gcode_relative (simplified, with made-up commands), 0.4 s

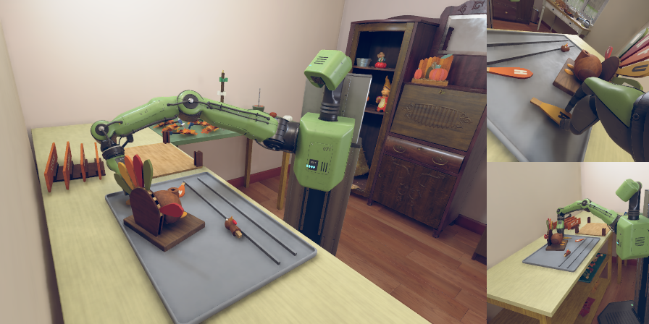R 453 -525 33, -3 2 -100, 31 95 1, 8, tips 15 31 124, 15 64 125, 6 45 64, -10 43 56. Base. Camera 1066 76 495, -87 -33 -37, -38 92 6

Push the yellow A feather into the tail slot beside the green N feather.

G91 G1 X0.6 Y0.4 Z6.9 A0.0 B0.0 C0.0 S0.1
